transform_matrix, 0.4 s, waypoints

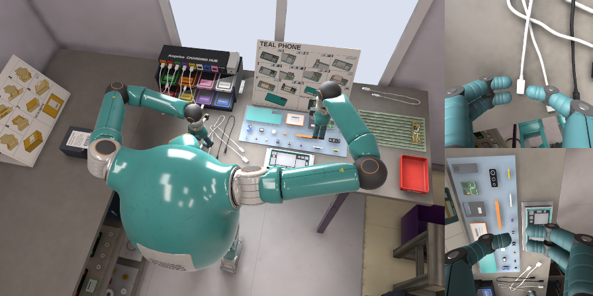R 360 -428 193, -1 1 -100, -100 -1 1, 18, tips 0 -18 129, 12 17 130, -12 17 131. L 318 48 18, -3 1 -100, -35 -94 0, 18, tips 0 18 129, 12 -17 131, -12 -17 130. Base. Camera -354 -322 1348, 44 18 -88, 21 -97 -9
right matrix: 0.007 -1.000 -0.007 0.360 -1.000 -0.007 0.005 -0.428 -0.005 0.007 -1.000 0.193; gripper: 0.018; thumb: 0.000 -0.018 0.129; index: 0.012 0.017 0.130; middle: -0.012 0.017 0.131
left matrix: 0.936 -0.351 -0.026 0.318 -0.351 -0.936 0.009 0.048 -0.027 0.001 -1.000 0.018; gripper: 0.018; thumb: 0.000 0.018 0.129; index: 0.012 -0.017 0.131; middle: -0.012 -0.017 0.130
base: 0.000 0.000 0.000

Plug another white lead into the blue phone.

right matrix: 0.007 -1.000 -0.007 0.359 -1.000 -0.007 0.005 -0.428 -0.005 0.007 -1.000 0.193; gripper: 0.017; thumb: 0.000 -0.019 0.129; middle: -0.012 0.018 0.131
left matrix: 0.936 -0.351 -0.026 0.318 -0.351 -0.936 0.009 0.048 -0.028 0.001 -1.000 0.016; gripper: 0.017; thumb: 0.000 0.019 0.130; middle: -0.012 -0.016 0.130
